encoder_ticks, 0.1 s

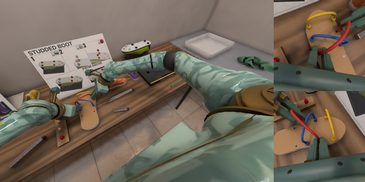R joints 82 28 -94 82 112 -43 -25, 558 -1 867, 15 68 -72, 98 -21 0, 5. L joints 73 40 -85 107 67 -64 51, 532 92 856, 42 -36 -83, -65 -76 0, 12. Torso joints 300. Base. Camera 144 -41 1328, 52 -33 -79, -54 -84 0
2979,2361,976,2984,3322,1562,1767,5,2879,2503,1078,3263,2815,1316,2624,12,300,0,0,2048

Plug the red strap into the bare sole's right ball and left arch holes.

2974,2359,977,2979,3320,1564,1763,0,2869,2504,1079,3264,2795,1327,2625,0,300,0,0,2048
